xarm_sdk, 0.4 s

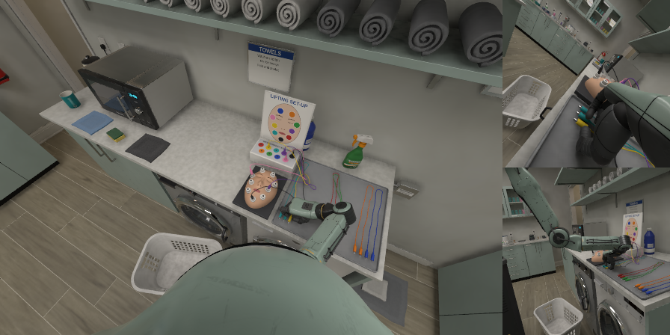R 517 -127 12, 12 22 -97, 35 90 25, 7, tips 22 37 129, 24 75 130, 8 52 90, -13 49 79. Base. Camera 104 8 911, 60 7 -80, 11 -99 0
arm.set_servo_cartesian([517.3, -127.0, 12.0, 165.7, 1.6, 158.3])
arm.set_gripper_position(53)
arm.move_thumb(22.1, 37.4, 128.7)
arm.move_index(24.0, 75.2, 130.4)
arm.move_middle(8.1, 52.1, 89.8)
arm.move_ring(-13.4, 48.7, 79.3)
base.move(0.0, 0.0, 0.0)

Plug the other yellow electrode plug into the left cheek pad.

arm.set_servo_cartesian([514.7, -135.3, 5.3, 167.3, 1.9, 158.4])
arm.set_gripper_position(54)
arm.move_thumb(22.2, 37.3, 128.6)
arm.move_index(23.9, 75.3, 130.3)
arm.move_middle(8.1, 52.1, 89.9)
arm.move_ring(-14.0, 49.2, 78.6)
